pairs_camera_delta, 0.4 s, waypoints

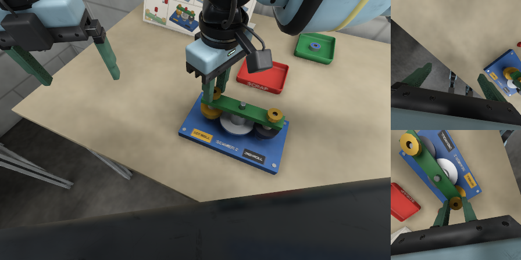R 41 -83 377, 1 50 86, -72 60 -34, 29. L -205 -99 313, 0 50 86, 99 -11 6, 110. Camera 405, 0 -50 -86

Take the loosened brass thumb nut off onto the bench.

R: position x=-1 y=+1 z=-1 rotation rx=-0.4 ry=-2.5 rz=-4.1 grip=+12 | L: position x=+0 y=+0 z=+0
